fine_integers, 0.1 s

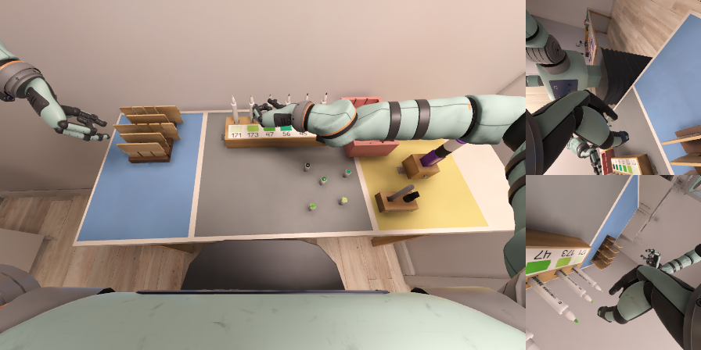R 503 -1 175, 91 32 -28, -36 93 -11, 15, tips 13 20 105, 13 59 105, 5 37 62. L 400 351 205, 25 -50 -83, 89 46 -1, 15, tips 13 -20 104, 12 -59 105, 6 -36 62. Base. Head 0 57. Camera 123 1 552, 43 0 -90, 0 -100 0
50255,-120,17466,-4185,18045,1586,1522,1274,1992,10472,1253,5891,10524,513,3656,6178,40044,35113,20505,13557,22339,-4207,1453,1277,-2049,10436,1248,-5891,10539,553,-3634,6197,0,0,0,-4,9988

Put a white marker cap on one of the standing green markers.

50524,-2259,18602,-5839,17235,2083,1483,1257,2001,10471,1235,5868,10518,476,3683,6182,40048,35121,20494,13564,22346,-4195,1435,1304,-2108,10435,1232,-5899,10540,550,-3638,6211,-3,3,-1,-5,9984
